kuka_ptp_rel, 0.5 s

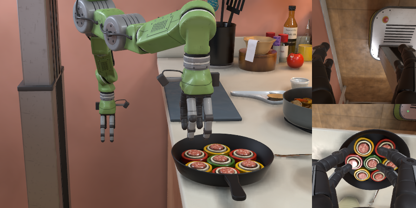R joints 57 4 65 40 53 -139 -99, 347 -603 1031, 0 -1 -100, -10 100 -1, 52, tips 18 -35 146, 18 33 146, -18 34 146, -18 -34 146. L joints 86 -64 67 41 14 -53 17, 86 283 679, 0 0 -100, 0 -100 0, 126, tips 18 74 147, 18 -74 147, -18 -74 147, -18 74 147. Torso joints 825. Base. Camera 211 -1710 1455, 4 95 -31, 100 -4 0

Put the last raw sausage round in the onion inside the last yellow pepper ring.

R: PTP_REL {A1 8.93, A2 -12.10, A3 14.08, A4 0.87, A5 4.80, A6 -6.15, A7 -4.13}
R: GRIP(59.6)
L: PTP_REL {A1 -0.21, A2 1.93, A3 -1.51, A4 -1.33, A5 -0.35, A6 1.09, A7 -0.08}
SET_torso({t1 7.7})
